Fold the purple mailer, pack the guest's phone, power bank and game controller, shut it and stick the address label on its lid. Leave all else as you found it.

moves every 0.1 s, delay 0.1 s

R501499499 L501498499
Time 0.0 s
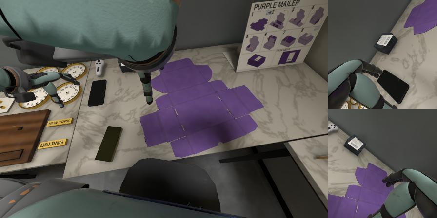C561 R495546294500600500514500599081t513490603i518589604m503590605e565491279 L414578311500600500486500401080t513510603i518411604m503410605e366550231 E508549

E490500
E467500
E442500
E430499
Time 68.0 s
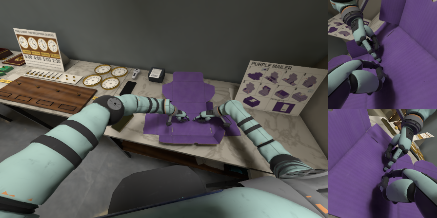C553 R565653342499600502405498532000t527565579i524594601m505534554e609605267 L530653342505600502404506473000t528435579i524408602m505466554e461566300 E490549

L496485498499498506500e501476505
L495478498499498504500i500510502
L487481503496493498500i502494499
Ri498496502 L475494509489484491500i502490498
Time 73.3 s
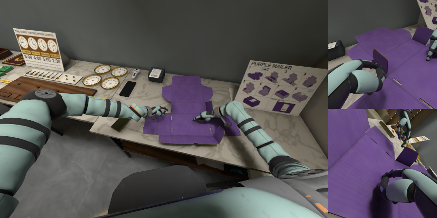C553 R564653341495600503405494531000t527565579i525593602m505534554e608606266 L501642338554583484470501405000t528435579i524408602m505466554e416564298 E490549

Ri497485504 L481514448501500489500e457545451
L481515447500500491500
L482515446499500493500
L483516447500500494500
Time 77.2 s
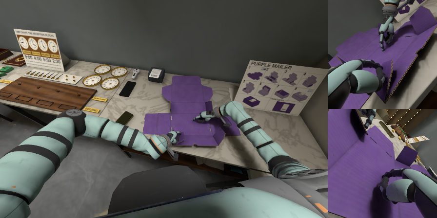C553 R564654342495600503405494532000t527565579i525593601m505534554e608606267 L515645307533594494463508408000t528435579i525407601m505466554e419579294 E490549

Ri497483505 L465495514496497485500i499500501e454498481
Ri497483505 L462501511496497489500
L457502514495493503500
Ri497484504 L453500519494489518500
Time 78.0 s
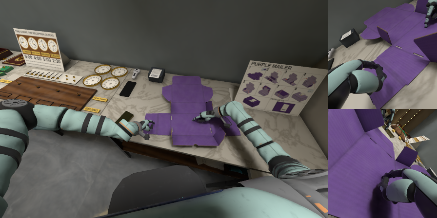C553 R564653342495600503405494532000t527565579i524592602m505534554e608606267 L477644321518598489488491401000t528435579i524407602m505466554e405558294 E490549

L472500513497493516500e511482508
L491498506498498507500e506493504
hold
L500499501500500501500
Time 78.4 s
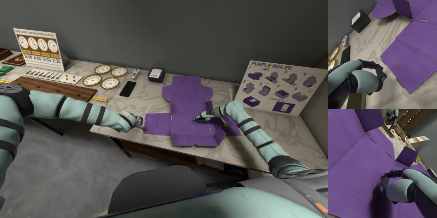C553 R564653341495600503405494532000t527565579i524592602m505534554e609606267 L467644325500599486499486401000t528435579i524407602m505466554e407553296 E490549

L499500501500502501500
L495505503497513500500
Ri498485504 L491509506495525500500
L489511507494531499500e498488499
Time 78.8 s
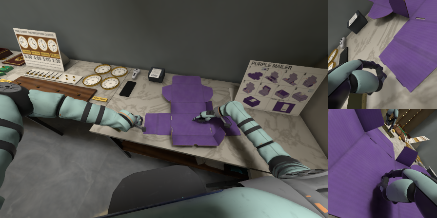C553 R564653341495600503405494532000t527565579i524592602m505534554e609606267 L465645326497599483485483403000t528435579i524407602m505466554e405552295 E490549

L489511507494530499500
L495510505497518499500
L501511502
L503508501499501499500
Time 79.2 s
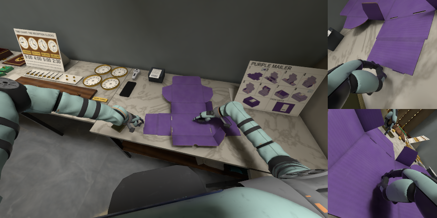C553 R564654342495600503405494532000t527565579i525592602m505534554e608606267 L462650328492598480453478415000t528435579i524408602m505466554e407550296 E490549

Ri497485504 L504508500498500499500
L506508500498499499500i502499499
L507509499497499496500
Ri499485503 L505513498495495483500i504497498
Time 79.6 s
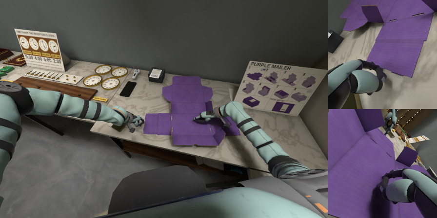C553 R564654342495600503405494532000t527565579i523592602m505534554e609606267 L464651329496598481452482414000t528435579i520411603m505466554e406553296 E490549

L501517496494491469500i507495498
L500517495493491469500i508494498
L503515496492493475500i508494498
Ri499485503 L506513496491494478500i506496499
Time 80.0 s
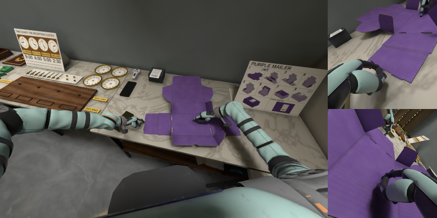C553 R565653342495600503405494532000t527565579i523590602m505534554e609606267 L465654328539590480459497409000t528435579i523409602m505466554e394567284 E490549

L507510497492495480500i505496499
L502503498494498488500
L495496499496502500500i503498500
Ri499485504 L494489502501507520500
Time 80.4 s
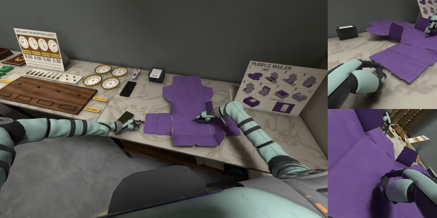C553 R564653342495600503405494532000t527565579i524591602m505534554e609606267 L464655327560577478465501406000t528435579i527405601m505466554e393568283 E490549

L497487503505511537500i498502501
L505491503505513543500i496501501
Ri498485505 L510495503504513542500i496501500e549462538
L509497502502508526500i498502500
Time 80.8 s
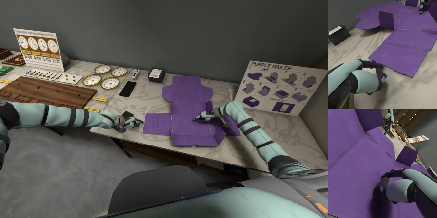C553 R564654342495600503405494532000t527565579i524592602m505534554e609606267 L462652328511597478454485413000t528435579i526405601m505466554e404552294 E490549

Ri498486504 L507503501i498503501
L507506500498501502500
Ri499486504 L506507499497500499500i502501500
Ri499486504 L505510498496498492500i502500500
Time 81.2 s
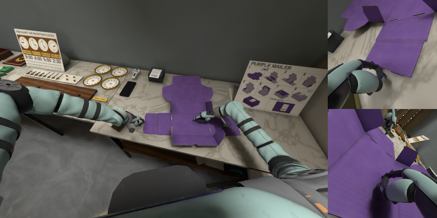C553 R564653342495600503405494532000t527565579i524592602m505534554e608606267 L463651329496598481452482414000t528435579i521408602m505466554e407551297 E490549

L503512497496496485500i505499499
L502513496495495482500
Ri499487503 L502514496494495481500i507498499
Ri499488503 L503513496493495480500i507499500
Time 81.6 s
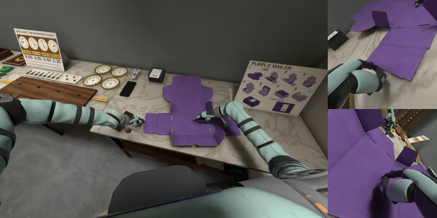C553 R564653342495600503405494532000t527565579i524592603m505534554e609606267 L464653329522596481456492411000t528435579i520409602m505466554e396561288 E490549

L505513496492495479500
Ri500488503 L505511497492494478500i505501500
L504509498493494480500
L502506498495497488500i501503501
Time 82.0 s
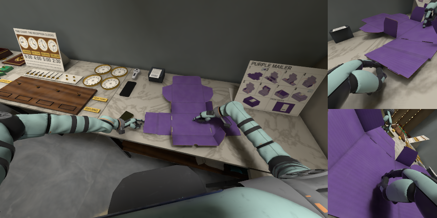C553 R564653342495600503405494532000t527565579i525592602m505534554e609606267 L465656327554581478463499407000t528435579i528405600m505466554e394570283 E490549

Li499502501
Li497502501
Li496503502
L503501499498499499500
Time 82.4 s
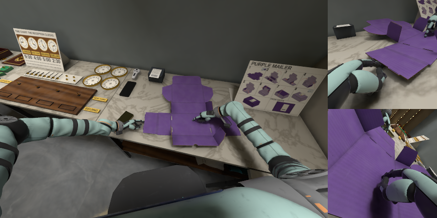C553 R564653342495600503405494532000t527565579i525592602m505534554e609606267 L466656327560577477464500407000t528435579i529405600m504466554e394571283 E490549

L508499498496492496500i495504502
Ri498487503 L513496496494485492500i495506503
L514495495493483490500
L514492495493483491500i497504502
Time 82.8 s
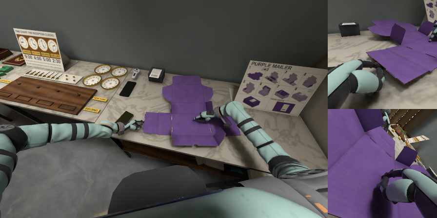C553 R564653342495600503405494532000t527565579i525592602m505534554e609606266 L470655325570570483479497402000t528435579i524408602m504466554e390582272 E490549

Ri498487504 L512481498496489494500
Ri498486504 L513470500499496496500i500500499
L515466500500499497500t500501503i501498499
Ri498487504 L517466500t500502503i502497499e498498500
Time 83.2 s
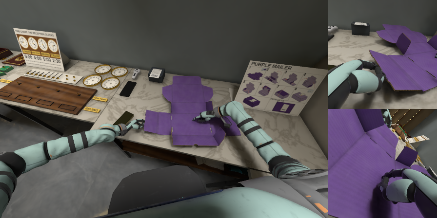C553 R564653342495600503405494532000t527565579i524592602m505534554e609606267 L476645325577563489491494401000t527433577i523411603m504466554e388589263 E490549

L520468501t501502504i502497499e502500504
Ri498487504 L524470501500500501500i502498499e507504506
Ri498487504 L526471501t501502503i501498499
L521471501500500502500t500501500i501499499
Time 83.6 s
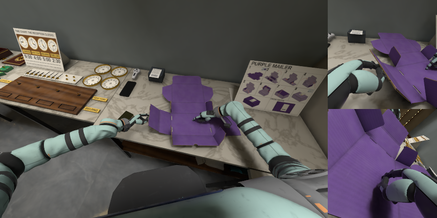C553 R564653342495600503405494532000t527565579i524592602m505534554e609606267 L485631325577563489491494401000t528435580i524408602m504466554e390590266 E490549

L499470501500500506500t500500499
L482472500500500510500
Ri498487504 L504488494502500510500
L536504489504499509500
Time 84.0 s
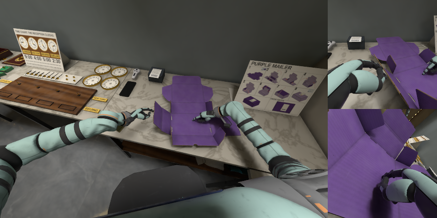C553 R564653342495600503405494532000t527565579i524593602m505534554e609606267 L484620324570571490493493400000t528435580i524407601m504466554e389585269 E490549

Ri498488503 L551510487504498509500i500501501
L554511486504498508500
L554511485505498508500e554529514
L553510485506498509500e557524512
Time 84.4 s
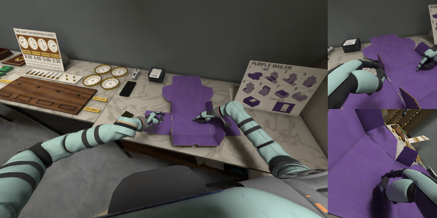C553 R564653342495600503405494532000t527565579i524593602m505534554e608606267 L506625318560580496495499400000t528435580i525408602m504466554e410600276 E490549

Ri498487504 L553510485505498509500e560521507
L553511485505498508500e562517502
Ri498486504 L553511485505498508500e562513498
L552511485505498509500e562506497
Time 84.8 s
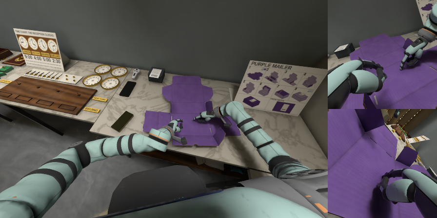C553 R564653342495600503405494532000t527565579i524593602m505534554e608606267 L530630311549587505498507400000t528435580i525408602m504466554e438607277 E490549

L552511485505499509500e560493503
L548510486504499507500e556482509
L528506492502499504500e534486506
Ri498485504 L508502499e511495502
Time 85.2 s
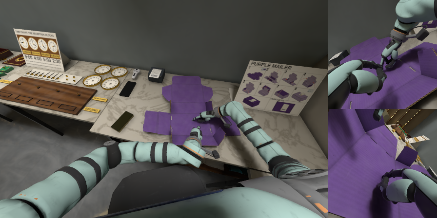C553 R564654342495600503405494532000t527565579i524593602m505534554e608606267 L551635305538592512499514401000t528435580i525408602m504466554e459603279 E490549

L499500501500500500500e501499501
hold
Ri498485504
hold
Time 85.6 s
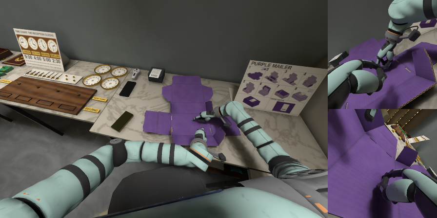C553 R564653342495600503405494532000t527565579i524593602m505534554e608606267 L552635304538592513499514401000t528435580i525408602m504466554e460602279 E490549

Ri498485504
L499501501
R501511499 L499502500501500500500e500496503
R501512499 L499502500e500495505
Ri498484504 L499501500501501500500
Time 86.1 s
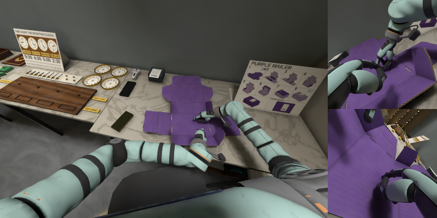C553 R564653342495600503405494532000t527565579i524593602m505534554e608606267 L552636304537592513499515401000t528435580i525408602m504466554e460602280 E490549

R501513499
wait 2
Ri497483504
hold
L499499502
Ri497482505
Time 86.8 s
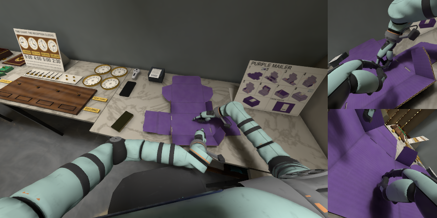C553 R564654342494600503405493532000t527565579i524593601m505534554e608606267 L551636304538592514498516401000t528435580i525408602m504466554e460601281 E490549

R500512500
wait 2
Ri498482505
Lt499505506i499500500m500501503
Ri497481504 Lt497523520i497501501m500500520
Ri497482504 Lt492547526i495502502m499478544
Lt487566518i494503502m499450547
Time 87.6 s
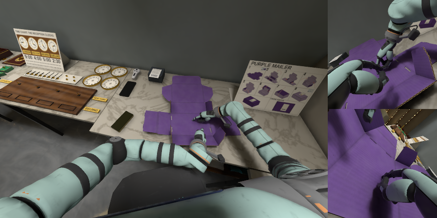C553 R564653342494600503405493532000t527565579i524592602m505534554e608606267 L551636304538592514498516401004t525454598i522408603m504466575e460601281 E490549

Ri497482504 Lt489551507m499451531
Lt491535498m500466509
Lt496517496m500482499
Lm500490499
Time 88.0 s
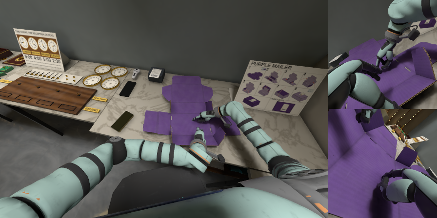C553 R564653342494600503405493532000t527565579i524592602m505534554e608606267 L551636304538592514498516401078t514505605i518411604m504418606e460601281 E490549

hold
hold
hold
L499504502t500498501i500502501m500502500
